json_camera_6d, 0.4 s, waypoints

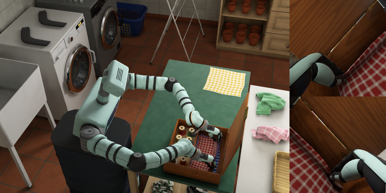R 356 373 1758, 37 73 57, 88 -7 -48, 0, tips 12 31 106, 16 42 105, 3 39 106. L 413 250 1878, 37 73 57, -88 8 47, 0, tips 13 -30 105, 18 -40 105, 4 -41 106. Base. Camera 1550, -5 -72 -69
{"right": {"position": [0.356, 0.373, 1.758], "rotation": [0.309, -0.675, 0.670, 0.876, -0.071, -0.476], "gripper": 0.000, "thumb": [0.012, 0.031, 0.106], "index": [0.016, 0.042, 0.105], "middle": [0.003, 0.039, 0.106]}, "left": {"position": [0.413, 0.250, 1.878], "rotation": [-0.299, 0.674, -0.676, -0.879, 0.080, 0.469], "gripper": 0.000, "thumb": [0.013, -0.030, 0.105], "index": [0.018, -0.040, 0.105], "middle": [0.004, -0.041, 0.106]}, "base": [0.000, 0.000, 0.000]}

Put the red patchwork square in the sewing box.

{"right": {"position": [0.359, 0.374, 1.757], "rotation": [0.309, -0.675, 0.669, 0.874, -0.075, -0.480], "gripper": 0.000, "thumb": [0.015, 0.055, 0.096], "index": [0.016, 0.028, 0.100], "middle": [0.004, 0.031, 0.102]}, "left": {"position": [0.415, 0.250, 1.878], "rotation": [-0.300, 0.673, -0.677, -0.878, 0.083, 0.471], "gripper": 0.000, "thumb": [0.015, -0.053, 0.096], "index": [0.016, -0.028, 0.099], "middle": [0.004, -0.033, 0.102]}, "base": [0.000, 0.000, 0.000]}
